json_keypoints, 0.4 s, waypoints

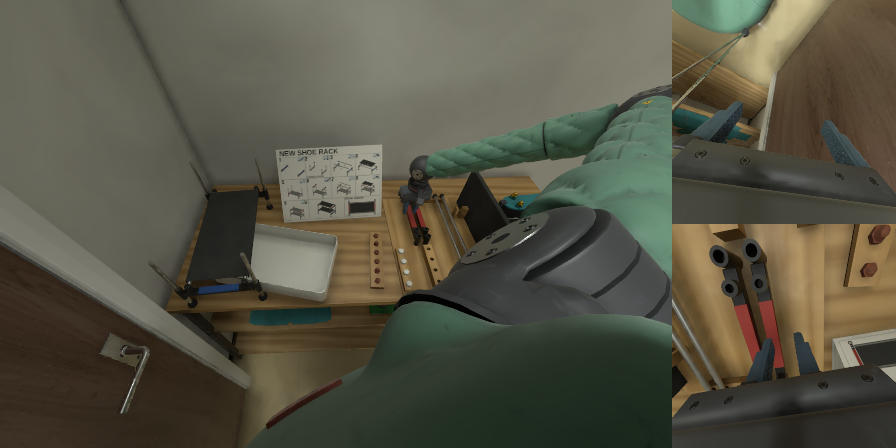R 491 -723 888, 0 1 -100, 52 86 1, 28. L 155 298 697, 49 -6 -87, 21 98 5, 110. Base. Head -38 50. Camera 112 -52 1653, 51 -40 -77, -62 -79 0
{"right": {"points": [490.9, -723.9, 1008.1, 478.4, -743.7, 888.0, 503.3, -702.3, 888.3]}, "left": {"points": [96.4, 305.3, 801.4, 168.6, 361.6, 700.2, 141.4, 234.6, 693.7]}, "base": [0.0, 0.0, 0.000], "head": [-0.667, 0.870]}

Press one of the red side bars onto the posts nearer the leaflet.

{"right": {"points": [487.9, -746.2, 1000.5, 473.6, -765.8, 880.5, 501.7, -726.5, 880.4]}, "left": {"points": [96.3, 305.5, 801.3, 168.5, 361.8, 700.1, 141.3, 234.8, 693.6]}, "base": [0.0, -0.1, 0.000], "head": [-0.664, 0.869]}
